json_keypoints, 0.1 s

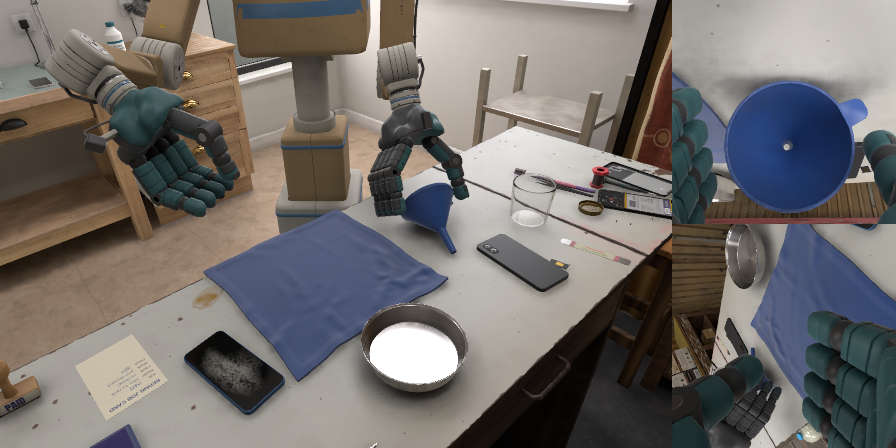R 669 -53 206, 18 72 -67, -16 -65 -75, 36, tips 0 -32 180, 43 30 183, 14 30 183, -14 30 183, -43 30 183. L 486 293 69, 48 20 -85, -45 89 -4, 137, tips 0 84 181, 43 -78 184, 14 -78 184, -14 -78 184, -43 -78 184. Camera 1304 229 550, -82 -12 -55, -10 99 -6
{"right": {"points": [647.8, -140.1, 286.3, 673.8, -35.2, 227.1, 664.7, -71.4, 185.4], "thumb": [0.0, -32.2, 180.4], "index": [42.7, 29.6, 183.3], "middle": [14.2, 29.6, 183.3], "ring": [-14.2, 29.6, 183.3], "little": [-42.7, 29.6, 183.3]}, "left": {"points": [428.1, 268.1, 170.7, 450.9, 362.6, 65.3, 521.6, 222.8, 72.0], "thumb": [0.0, 84.4, 180.5], "index": [42.7, -78.2, 183.7], "middle": [14.2, -78.2, 183.7], "ring": [-14.2, -78.2, 183.7], "little": [-42.7, -78.2, 183.7]}}

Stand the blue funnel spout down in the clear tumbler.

{"right": {"points": [645.7, -140.5, 287.1, 671.9, -35.4, 228.3, 662.8, -71.8, 186.1], "thumb": [0.0, -31.9, 180.0], "index": [42.7, 30.1, 183.6], "middle": [14.2, 30.1, 183.6], "ring": [-14.2, 29.1, 183.2], "little": [-42.7, 30.1, 183.6]}, "left": {"points": [432.1, 271.5, 159.1, 456.2, 363.8, 53.7, 524.7, 227.5, 60.5], "thumb": [0.0, 80.9, 180.7], "index": [42.7, -77.0, 183.3], "middle": [14.2, -77.0, 183.3], "ring": [-14.2, -77.0, 183.3], "little": [-42.7, -77.0, 183.3]}}
